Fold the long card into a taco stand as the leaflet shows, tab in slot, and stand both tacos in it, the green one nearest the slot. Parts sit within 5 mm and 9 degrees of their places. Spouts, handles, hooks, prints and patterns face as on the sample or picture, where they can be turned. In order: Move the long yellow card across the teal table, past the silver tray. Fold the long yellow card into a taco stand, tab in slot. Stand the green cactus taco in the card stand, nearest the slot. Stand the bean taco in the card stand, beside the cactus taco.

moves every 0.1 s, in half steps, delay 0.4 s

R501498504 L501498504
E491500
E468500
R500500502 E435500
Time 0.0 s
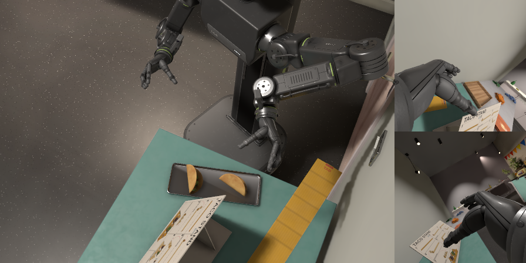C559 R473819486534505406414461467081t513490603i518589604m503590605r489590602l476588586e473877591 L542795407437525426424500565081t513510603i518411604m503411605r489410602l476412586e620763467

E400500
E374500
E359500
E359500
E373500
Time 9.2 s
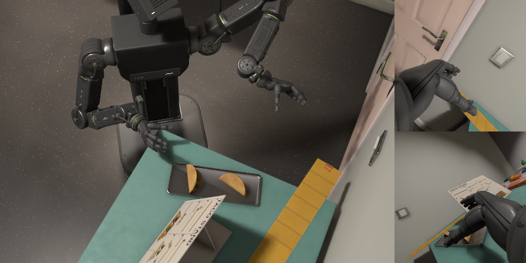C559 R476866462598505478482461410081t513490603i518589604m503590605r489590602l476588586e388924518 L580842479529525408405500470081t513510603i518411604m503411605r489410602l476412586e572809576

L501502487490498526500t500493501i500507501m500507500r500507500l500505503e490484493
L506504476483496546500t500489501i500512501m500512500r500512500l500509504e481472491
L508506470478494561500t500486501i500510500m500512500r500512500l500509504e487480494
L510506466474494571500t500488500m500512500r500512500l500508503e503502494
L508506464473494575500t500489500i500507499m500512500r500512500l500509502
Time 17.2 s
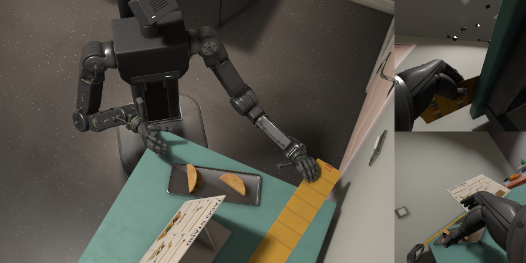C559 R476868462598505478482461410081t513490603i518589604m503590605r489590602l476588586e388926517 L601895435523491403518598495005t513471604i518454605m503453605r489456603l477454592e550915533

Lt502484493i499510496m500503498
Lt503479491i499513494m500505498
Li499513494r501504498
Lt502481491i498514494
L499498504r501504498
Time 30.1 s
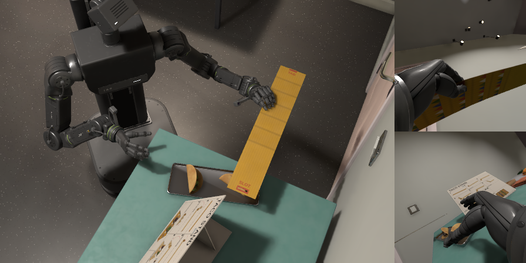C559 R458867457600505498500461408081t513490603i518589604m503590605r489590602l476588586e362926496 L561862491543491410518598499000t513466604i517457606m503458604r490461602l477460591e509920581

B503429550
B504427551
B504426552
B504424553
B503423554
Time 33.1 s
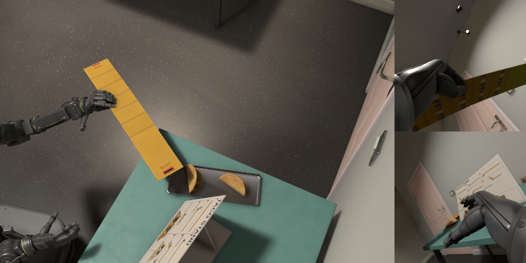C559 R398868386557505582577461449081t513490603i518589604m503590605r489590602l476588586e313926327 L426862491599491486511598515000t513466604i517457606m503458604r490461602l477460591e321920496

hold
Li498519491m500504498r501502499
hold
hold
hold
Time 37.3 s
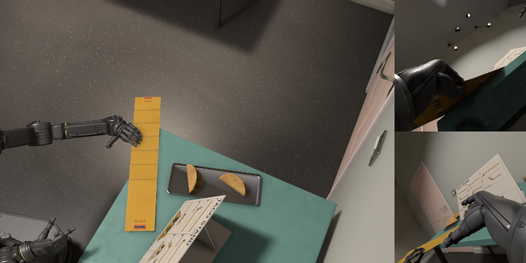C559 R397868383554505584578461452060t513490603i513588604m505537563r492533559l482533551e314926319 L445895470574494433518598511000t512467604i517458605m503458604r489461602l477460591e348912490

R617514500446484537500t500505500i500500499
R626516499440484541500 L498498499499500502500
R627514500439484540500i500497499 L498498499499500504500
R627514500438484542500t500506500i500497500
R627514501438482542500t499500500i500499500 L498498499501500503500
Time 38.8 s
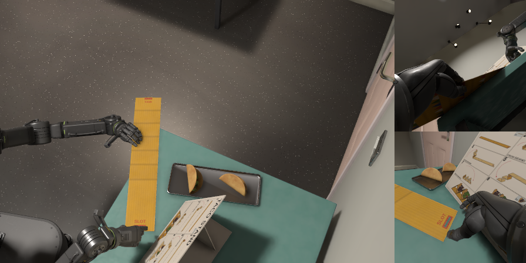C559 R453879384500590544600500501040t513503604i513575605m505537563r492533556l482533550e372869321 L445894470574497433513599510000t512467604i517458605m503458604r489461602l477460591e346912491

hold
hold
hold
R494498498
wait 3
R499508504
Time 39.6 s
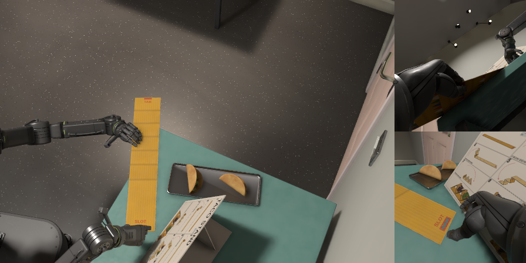C559 R454879384499591541600501502040t513503604i513575605m505537563r492533556l482533550e373865324 L445894470574497433513599510000t512467604i517458605m503458604r489461602l477460591e346912491

R498518510e501498503
R500532517502502501500e501498503
R499542519
R500546517
R499542513
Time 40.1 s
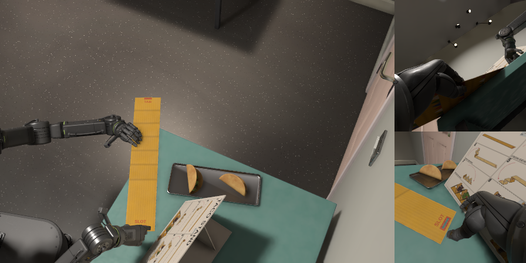C559 R454880384499591541600501502040t513503604i513575605m505537563r492533556l482533550e373865324 L445894470574497433513599510000t512467604i517458605m503458604r489461602l477460591e346912491

R498534506
R497524501500500500500
R496514499
R498508499
R498502499
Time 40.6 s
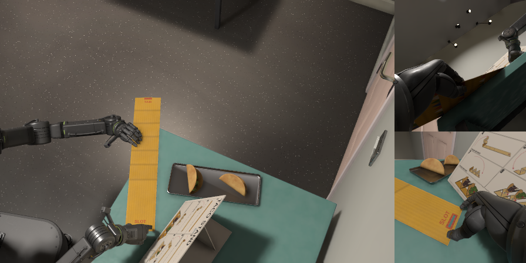C559 R455888388498591541600501501040t513503604i513575605m505537563r492533556l482533550e373867325 L445894470574497433513599510000t512467604i517458605m503458604r489461602l477460591e346912491

hold
hold
hold
R496504499
R496510499
R496514499
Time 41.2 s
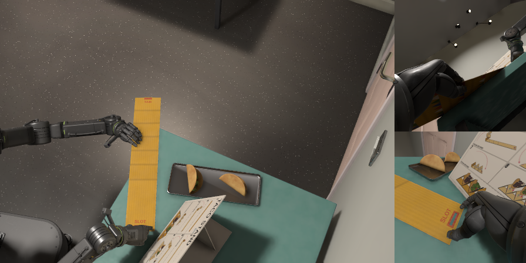C559 R455891388498591541600501501040t513503604i513575605m505537563r492533556l482533550e373869325 L445894470574497433513599510000t512467604i517458605m503458604r489461602l477460591e346912491

R499518497
R499520497
R500520500i499499500
R500522500i498499500
Rt498500500
Ri497499500
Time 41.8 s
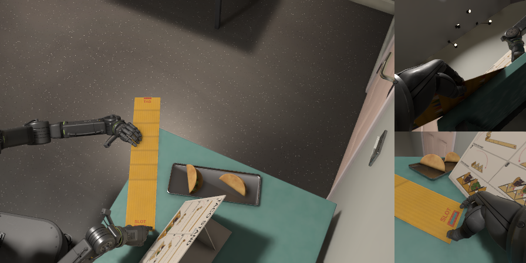C559 R454892388499591541600501501041t513503604i514576605m505537563r492533556l482533550e373870325 L445894470574497433513599510000t512467604i517458605m503459604r489461602l477460591e346912491

hold
Rt497500500
Ri497499500
Lt502477489r501503499
Rt497501500i497499500
Ri496499500 Lt500488495i499509496m500502499r500501499
Rt496501500 Lt499500500i500499500m500500501r500500499
Lt500501500m500499500r500499500l500499500
Lt500501500i500499500m500498500r500498500l500498500
Lt500501500i500499500m500497500r500497500l500497500
Lt500502500i500498500m500497500r500497500l500496500
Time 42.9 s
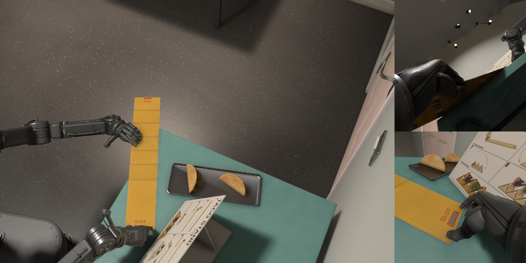C559 R454892388499591542600500501041t513502604i513576605m505537563r492533556l482533550e373870325 L445894470574497433513599510000t512467604i517458605m503458604r489461602l477460591e346912491

Lt500509500i500489500m500491501r500492500l499490500
Lt500512500i500490499m500489500r499483501l499484501
Lt500508500i500489500m500489501r500486500l500489501
Rt496502500 Lr501491500l500492500
Ll500496500
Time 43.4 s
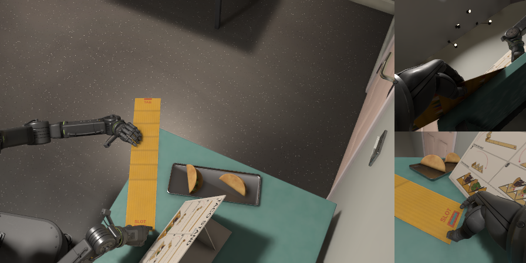C559 R454892388499591542600500501041t513503604i513576605m505537563r492533556l482533550e373870325 L445894470574497433513599510002t512470604i517455606m503455604r489458602l477457591e346912491

Lm500498500
Ll500498500
Rt497503500
hold
hold
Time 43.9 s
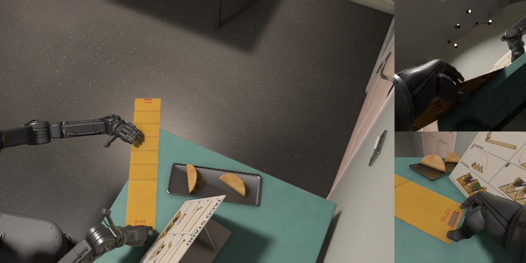C559 R454892388499591542600500501041t513503604i513576605m505537563r492533556l482533550e373870325 L445894470574497433513599510025t512480604i517442606m503442605r489441602l477441592e346912491

L496500499
Rt497504500 L488500502
L474500505
L459500510
L452500522499496502500
Rt496505500 L453500541499490504500
L463500560496486505500
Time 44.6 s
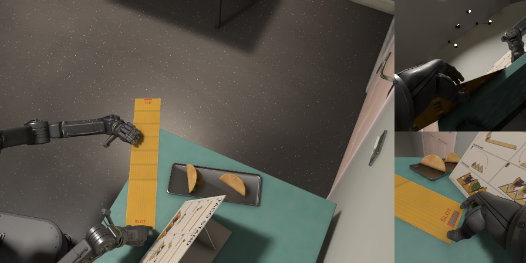C559 R454892388499591542600500501041t513503604i513576605m505537563r492533556l482533550e373870325 L444894471574497433513599510026t512480604i517442606m503441605r489441602l477439592e345912491

Rt497505500 L475500572494482504500
Ri497498500 L488500579491478505500
L492500583491476505500e477504504
Rt498506501 L494500584491476505500
L494500584491476505500
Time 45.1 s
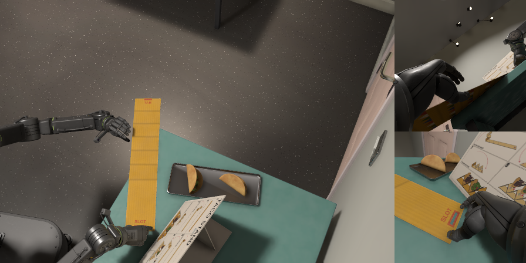C559 R454892388499591542600500501041t513503604i512576605m505537563r492533556l482533550e373870325 L435894479578498437511599510026t512480604i517442606m503441605r489441602l477439592e335913496

Rt499506501i497497500 L494500584491476507500
L494500584493474508500
L501502582493476508500
Rt499506500 L512500578493476506500
Rt500506500 L527500562494482504500
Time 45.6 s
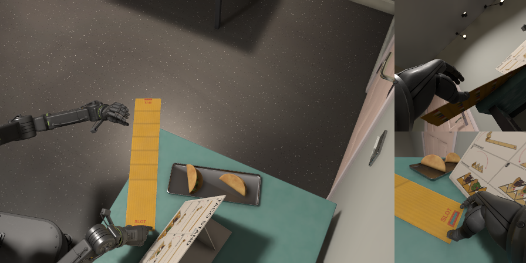C559 R454892388499591542600500501041t513503604i512576605m505537563r492533556l482533550e373870325 L433894496587498451506600505026t512480604i517442606m503441605r489441602l477439592e330913497

L541500538497488503500
Ri497496500 L547500517
L543500505
Rt500506500 L532500500
Rt501506500
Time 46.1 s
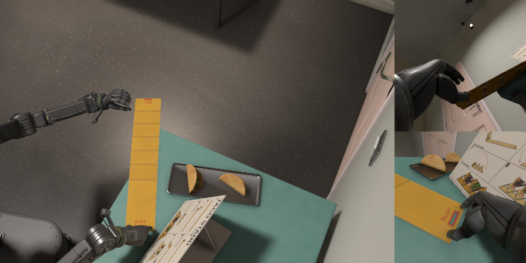C559 R454892388499591542600500502040t513504604i512576605m505537563r492533556l482533550e373870325 L435894513594499465501600501026t512480604i517442606m503441605r489441602l477439592e329911499

hold
hold
hold
hold
hold
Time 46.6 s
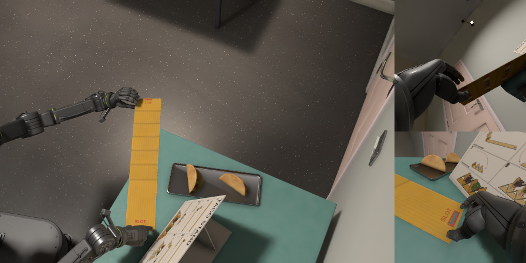C559 R454892388499591542600500502040t514504604i512576605m505537563r492533556l482533550e373870325 L442894514594500466500600500026t512480604i517442606m503441605r489441602l477439592e337909499

hold
Rt499501500 L503502497
hold
Rt498499500
hold
Rt498498501i498497501
hold
Rt497497500
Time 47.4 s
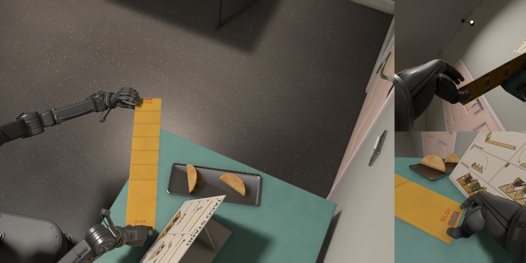C559 R454892388500591542600499501036t516508604i512575605m505537563r492533556l482533550e373870325 L442894514594500466500600500026t512480604i517442606m503441605r489441602l477439592e338909499

Rt497496500 Lt500495500i501507499m500505500r500505500l500505500
Rt496495499 L503500499
Rt496495499i497498499 Lt500495500i500506500m500505500r500506500l500506500
Rt496494499 Lt500496500i500504500m500505500r500506500l500506500
Lt500496500i500504500m500505500r500506500l500506500
Rt495495500 L503500499t500496500i500505500m500505500r500506500l501506500
Rt495494500 Lt500496500i500505500m500505500r500506500l501506500
Ri497499500 Lt500496500i500505500m500505500r500506500l500506500
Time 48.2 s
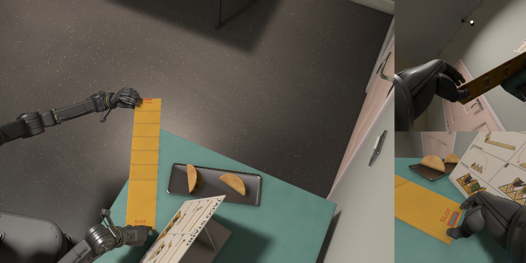C559 R455892388501591542600499501037t515506604i513575606m505537563r492533556l482533550e373870325 L443895514594500466500600500016t512476604i518448605m503446605r489446602l476444592e338909499

L501496498504500500500t500496500i500505500m500505500
L501494498511500500500t500495500m500505500
Rt495493499 L501490498523500501500t500499500m500501500r500502499l500502500
Rt495493499i498499500 L501488498536500502500t501491497i499505498m501501499r500505499l500504500
Rt495494499 L500484496549500500500t502483493i499509496m501503498
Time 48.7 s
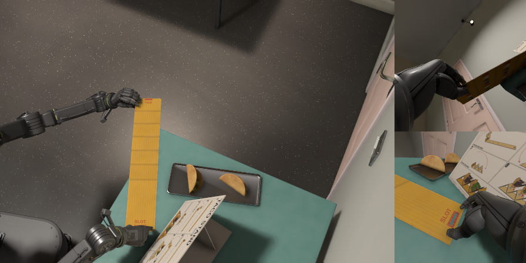C559 R455892388500591542600500501038t515506605i512575605m505537563r492533556l482533550e373870325 L443895514594500466500600500003t513470604i518455606m503454605r489456603l477454592e339909499

Rt495495499 L500482494560500501500t503478490i499512494m501505497r501504499
L499480491569500500500
Rt496498499i498499500 L500478489575502500500t502479490i497514494m500505498r501503498
L500478485577502501500i494512495m500504498
Rt497501500 L500480483577502501500t501478490i496513494
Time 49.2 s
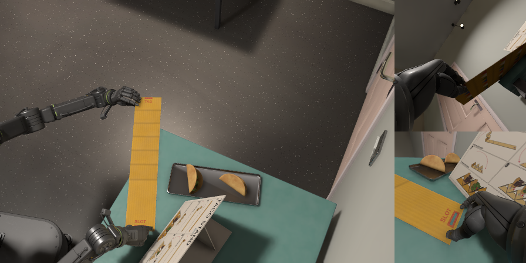C559 R455892388500591542600500501041t514502604i513575605m505537563r492533556l482533550e373870325 L443893514594506467500598518000t513467604i518457606m504457605r489460602l476459592e338905502

Rt498502501i498499501 L501482481577500501500i500515493r500501500
Rt499504501 L500484478575500500500
L501486477575500500500
Rt500504501i499499500 L502490475575500500500
Rt500503501i500499500m500500499r500501499l500500499 L502492473575500500500i501513494r501502499e482438529
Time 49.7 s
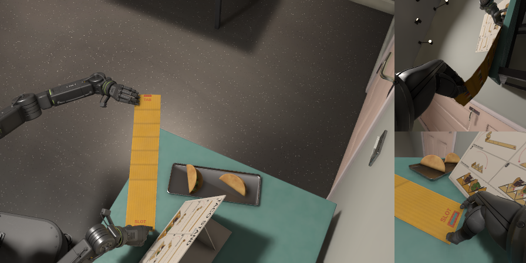C559 R454892388500591542600499501044t513499603i513576605m505537563r492533556l482533550e373870325 L443889513594522474500577564000t512466604i515457606m504459604r490462601l477460592e336895511

L502494473577500503500e485436526
Rm500500499 L502496473577500503500e487436523
Rm500500499r500500499 L500498472575500500500t504478490i500511495m500503499e487434521
L500500472575502500500e491440516
L500502472575502500500
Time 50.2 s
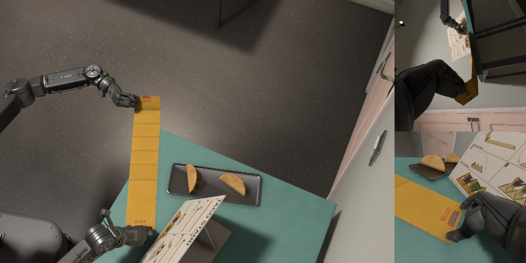C559 R454892388500591541600500501043t514500604i513576606m505537562r492534555l482533550e373870325 L443887509594532489500532595000t512467604i516458605m504459604r489461602l477460592e332882519

L502506475575500502500i497509496
L502508475575500500500
L501510477575500500500
L501510477575500500500
L502512479571498501500
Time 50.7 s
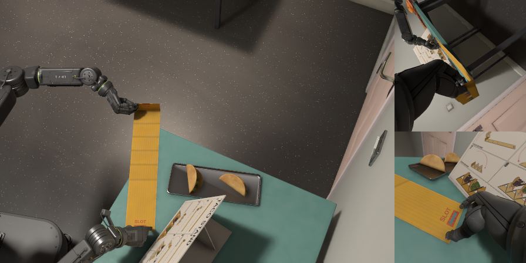C559 R454892388500591541600500501043t514501605i514576606m505537561r492534554l482533549e373870325 L443887505594533507500478597000t513468604i521459605m504459605r490460602l477460592e330869523

L501512481563498499500
L502510486550498499500
L501510487539500500500i497509496r501505497
L502506490526500500500
hold
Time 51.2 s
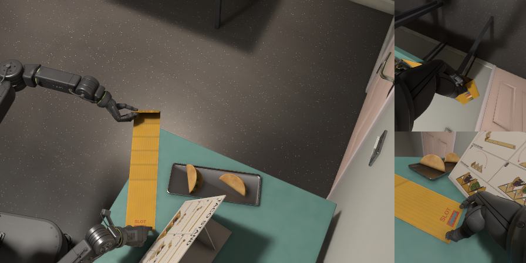C559 R454892388500591541600500501043t514501605i514576606m505537561r492534554l482533549e373870325 L443889501594525523500431572000t513468604i519459605m504459605r489459603l477460592e332861523

hold
Lr501504498
hold
Li500510496
L501498498496500500500t502482493i500508497m500502499r500503499
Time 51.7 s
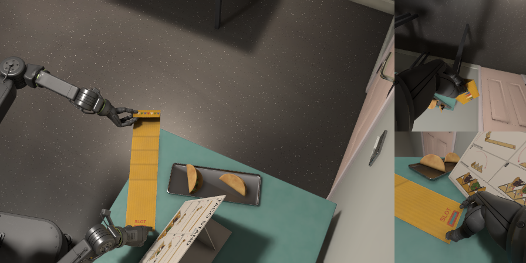C559 R454892388500591541600500501043t514501605i514576606m505537561r492534554l482533549e373870325 L443890500594517530500413550000t513468605i517459605m504459605r490459602l477460592e335857523

L500494500480500501500t500494498i499503499m500501499r500501500
L500490504459498501500t500501500i498500500m500499500r500499500l500499500
L500486511437498501500t500501500i499498500m500499500l500498500
L500484515420498500500t500501499i500495501m500498500r500498500l500497500
L503482520415500498500t500501499i500494501m500497500r500497500l500497500
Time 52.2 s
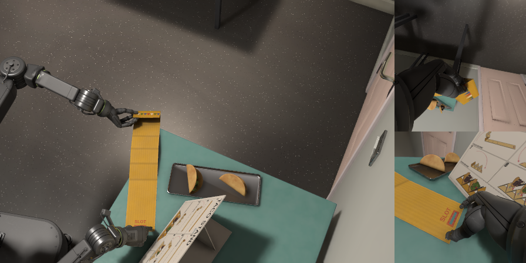C559 R454892388500591541600500501043t514500605i514576606m505537561r492534554l482533549e373870325 L443891500594517529500413550000t513468604i519458605m504458605r490459602l477460592e335857523

L503484520419500498500t500504499i500490501m500492500r500494500l500495500
L501488518436500498500t499510500i500490500m500487501r500484501l499484500e492522499
L500494511455500499500t499512500i500484500m500489500r500487500l500484500
L490496504m500490500r500493499
L478498502489500500500t500503500i501491499r500495499l501493499
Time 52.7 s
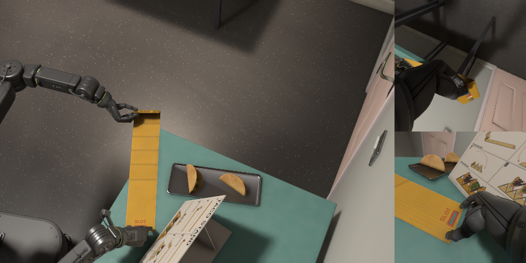C559 R454892388500591542600500501043t514500605i514576606m505537561r492534554l482533549e373870325 L443889502594528520500441581002t513472604i517458605m504456605r490457603l477457592e331863523

L460500499498502499500t500499500
L449502499508504497500l500498500
L458510498526516489500
L475516498547528480500r500499500
L493520497560536475500
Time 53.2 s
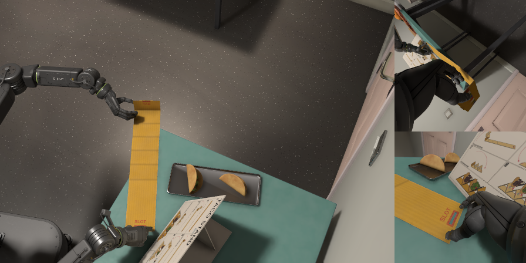C559 R454892388500591542600500501043t514500605i514576606m505537561r492534554l482533549e373870325 L442887504594532511500469595030t512484604i517441606m504441605r489442602l477439592e329868523

L501522498568540471500
L503522497568542469500
L503522499570542470500
L504522500570542470500
L504520500570542470500
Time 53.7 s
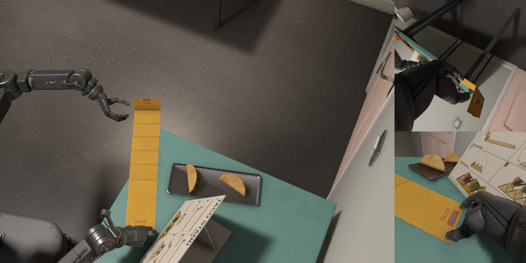C559 R454892388500591541600500501043t514501605i514576606m505537561r492534554l482533549e373870325 L434889504597522504508450586030t513482604i518439605m504439605r489439602l477437592e322876522

L505520498568542471500
L507520499568542471500
L513518499565540472500e507490503
L520516499560536475500e516482504
L531512497542526482500
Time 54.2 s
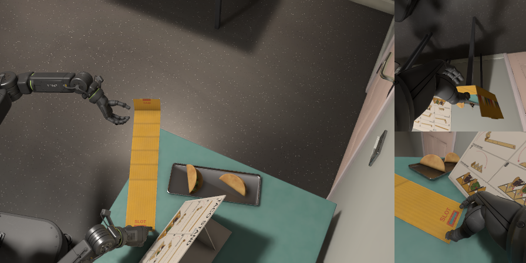C559 R454892388500591541600500501043t514501605i514576606m505537561r492534554l482533549e373870325 L435892503598504480513413547030t513482604i518439605m504439605r489439602l477437592e322877521

L538506498
L538502498
L530500499503500499500
L520500499
hold
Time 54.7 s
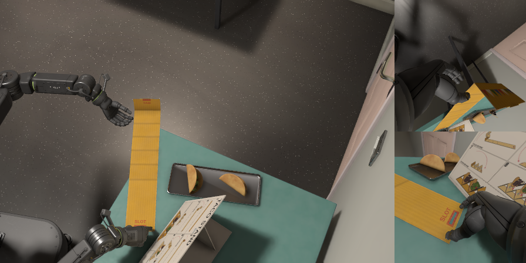C559 R454892388500591541600500501043t514501605i514576606m505537561r492534554l482533549e373870325 L438896502589500455502400503030t513482604i518439605m504439605r489439602l477437592e324875522

hold
hold
hold
Lt500495500i500505500m500504500r500505500l500505500
L500500500
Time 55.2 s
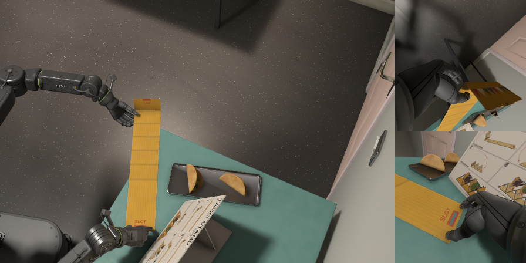C559 R454892388500591541600500501043t514501605i514576606m505537561r492534554l482533549e373870325 L443896502588500453500400500030t513482604i518439605m504439605r489439602l477437592e330870522

Li500505500m500505500r500505500l500505500
Lt500496500i500505500m500505500r500505500l500505500
Lt500496500i500505500m500505500r500505500l500506500
Li500505500m500505500r500505500l500506500
Lt500496500i500505500m500505500r500505500l500506500
Lt500496500i500505500m500505500r500505500l500506500
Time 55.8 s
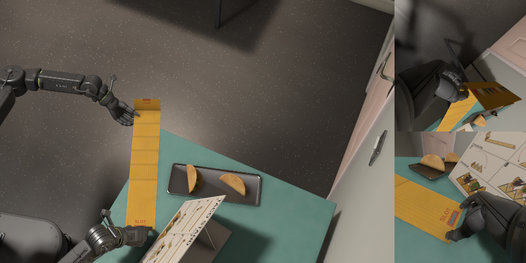C559 R454892388500591542600500501043t514501605i514576606m505537561r492534554l482533549e373870325 L443896502588500453500400500020t513477604i518445605m504444605r489444602l477443592e330870522

Lt500496500i500505500m500505500r500506500l500506500
Lt500496500i500506500m500505500r500506500l500505500
Lt500495500i500505500m500505500
Lt500495500
L503500499t500499499m500500499r500503500l501502500
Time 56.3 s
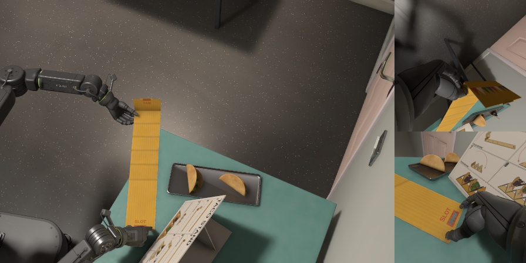C559 R454892388500591542600500501043t514501605i514576606m505537561r492534554l482533549e373870325 L443896502588500453500400500007t513472604i518453606m504452605r489452602l476452592e330870523

L503498499t501491496i499506497m500502498r500505500l501504500
Lt502483493i499510496m500504498
L502498501t502478490i499512494m500505497r501504498
Lm500504498r501505498
L501498503
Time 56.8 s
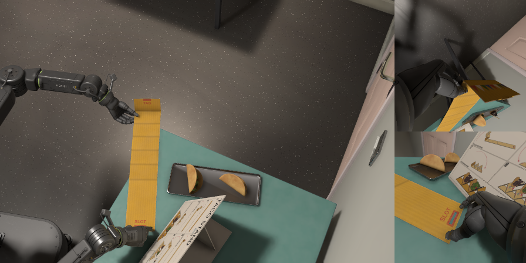C559 R454892388500591541600500501043t514501605i514576606m505537561r492534554l482533549e373870325 L443896502588500453500400500000t513469605i518457606m504457605r489458603l477457592e330870522

Li494510496r501504498
L501498503
L501494503i497513494
L500486500497500501500
L501478498489500500500
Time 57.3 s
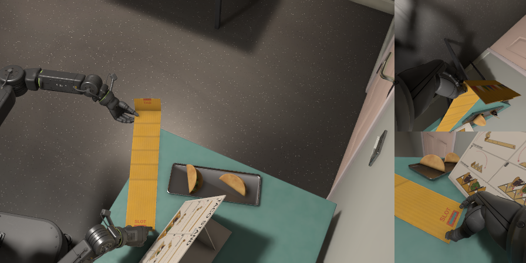C559 R454892388500591542600500501043t515501605i514576606m505537561r492534554l482533549e373870325 L443895502588500453500400500000t513468604i522459605m503458604r489461603l477460592e330869522

L501476498477500499500
L501486496459500501500
L500502496442500500500
L501514492431500500500
L500522489425500498500
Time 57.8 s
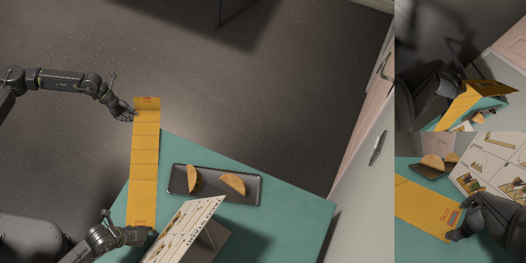C559 R454892388500591542600500501043t515501605i514576606m505537561r492534554l482533549e373870325 L443893502588499453500400503000t512467604i514458605m503458604r489461602l477460592e330869523

L502524486423500499500
L500524483423500499500
L501522481426500501500
L501518481435500500500
L500514483446500500500
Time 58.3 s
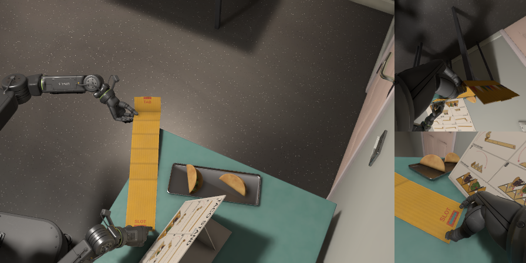C559 R454892388500591542600500501043t515501605i514576606m505537561r492534554l482533549e373870325 L443893501588480458500410543000t512467604i514458605m503458604r489459603l477460592e330879520

L499510487457500500500
hold
L501500498496500500500
L500496504515500500500
L501492509532500500500
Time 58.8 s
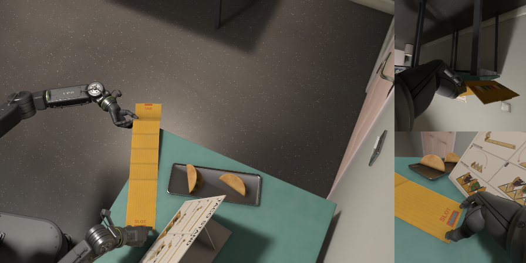C559 R454892388500591542600500501043t515501605i514576606m505537561r492534554l482533549e373870325 L443897498588463471500439579000t512467604i514458605m503458604r489459603l477460592e332895512

L501488513545500501500t503480491m501505497
L500482515556498501500
L500478515565498500500
L500476515568500502500
L501474513570500502500
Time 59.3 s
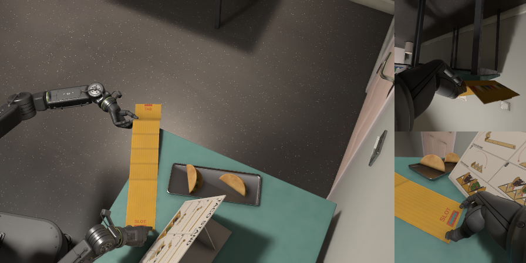C559 R454892388500591542600500501043t515501605i514576606m505537561r492534554l482533549e373870325 L443897498588464470500436577000t512467604i514458605m503458604r489459603l477460592e332896512

L500472511570500502500
L500470506569500500500
L501468503569500500500
L503468499569500500500
L501466496571500501500
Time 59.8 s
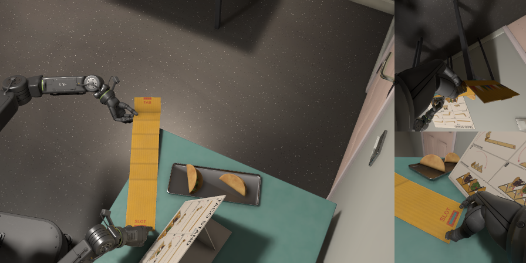C559 R454892388500591542600500501043t515501605i514576606m505537561r492534554l482533549e373870325 L443892501588481457500408540000t512467604i514458605m504458604r489460603l477460592e330880519

L502464490569500500500
L501458481566498501500
L502456468548498500500t501481492i502515494r500501500
L500458457517500500500
L500468446491500501500
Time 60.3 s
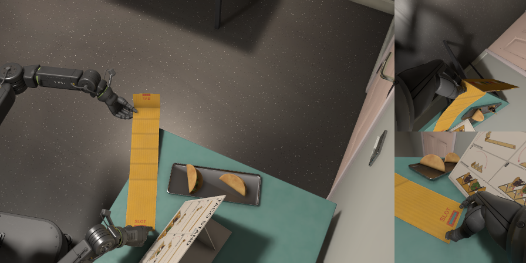C559 R454892388500591542600500501043t514501605i514576606m505537561r492534554l482533549e373870325 L443887501588504453500400490000t512467604i514458605m504458604r490462602l477460592e330866523

L501482438474500500500i500513494
L501494434474500500500t500480491i500511495
L502502432
L502506432499502502500i502512494
L501508434521500502500
